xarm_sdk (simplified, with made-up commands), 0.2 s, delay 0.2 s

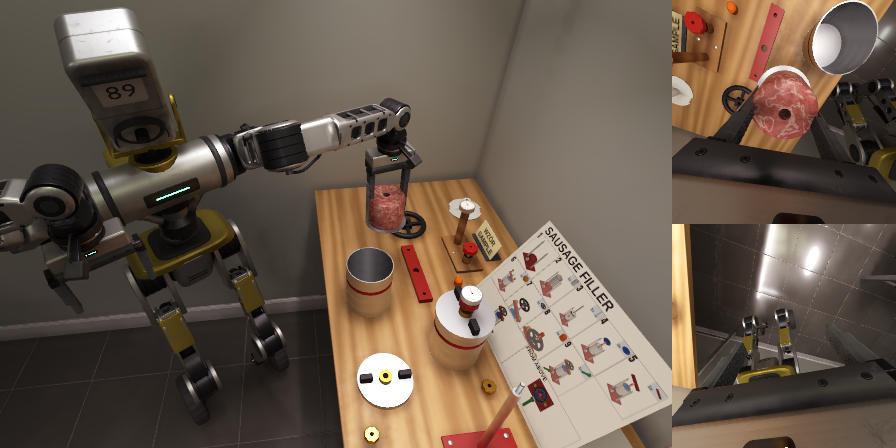R 296 -170 363, 0 0 -100, 0 -100 0, 110. L 299 467 279, 0 1 -100, -32 -95 -1, 80. Base. Camera 867 -110 891, -60 43 -67, 60 80 -1
right.set_servo_cartesian([295.8, -170.5, 362.6, 180.0, 0.0, 0.0])
right.set_gripper_position(850)
left.set_servo_cartesian([298.8, 466.9, 278.9, -179.5, -0.1, -18.5])
left.set_gripper_position(615)
base.move(0.0, 0.0, 0.0)

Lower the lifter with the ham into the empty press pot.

right.set_servo_cartesian([295.7, -170.9, 362.6, 180.0, 0.0, 0.0])
left.set_servo_cartesian([395.0, 446.0, 292.3, -179.3, -0.4, -6.4])
left.set_gripper_position(706)
